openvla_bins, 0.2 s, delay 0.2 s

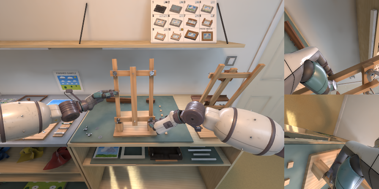R 81 161 674, -26 0 97, -81 54 -22, 0, tips 29 53 100, 27 56 152, 9 55 93. L -154 -11 666, 98 -21 -5, 0 25 -97, 1, tips 22 -44 153, 24 -73 154, 9 -56 78. Base. Head 0 30. Camera 1443, 0 -87 -50

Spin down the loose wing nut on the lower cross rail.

118 128 128 128 129 128 0 128 128 128 127 129 129 128 128 128 128 128 128 128 128 128 0 128 128 128 128 128 128 128 128 128 128 128 128 128 128
